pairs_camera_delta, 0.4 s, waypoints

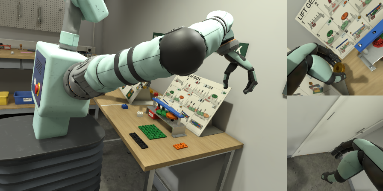R 294 -25 615, -13 94 30, 89 24 -38, 46, tips 13 10 105, 20 68 106, 5 69 106. L 6 -57 1193, -14 94 30, -87 3 -50, 21, tips 13 -21 104, 20 -54 105, 5 -54 105. Base. Camera 466, 13 -94 -30

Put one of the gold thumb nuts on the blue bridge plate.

R: position x=+0 y=+1 z=+0 grip=+1 thumb thumb_x=+0 thumb_y=+0 thumb_z=+0 index index_x=+0 index_y=+0 index_z=+0 middle middle_x=+0 middle_y=+0 middle_z=+0 | L: position x=+63 y=+34 z=-31 rotation rx=-0.4 ry=+0.8 rz=+0.0 grip=-15 thumb thumb_x=+1 thumb_y=-13 thumb_z=-4 index index_x=-1 index_y=+7 index_z=-2 middle middle_x=+0 middle_y=+6 middle_z=-2 | base forward=+0 left=+0 turn_left=+0.0
